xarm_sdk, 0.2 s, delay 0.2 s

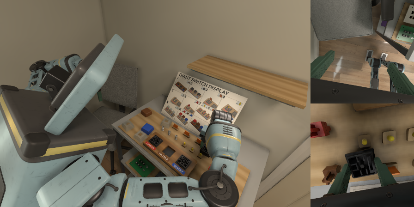R 591 -394 40, 0 1 -100, -10 100 1, 49. L 383 309 122, 0 0 -100, 0 -100 0, 110. Base. Camera 58 -479 658, 61 52 -60, 67 -74 5
right.set_servo_cartesian([590.8, -393.8, 40.1, 179.7, -0.1, -174.5])
right.set_gripper_position(380)
left.set_servo_cartesian([383.1, 308.8, 121.6, 180.0, 0.0, 0.1])
left.set_gripper_position(850)
base.move(0.0, 0.0, 0.0)

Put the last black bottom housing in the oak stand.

right.set_servo_cartesian([575.9, -380.8, 85.4, 179.7, -0.2, -183.4])
right.set_gripper_position(349)
base.move(-0.1, 0.0, 0.0)
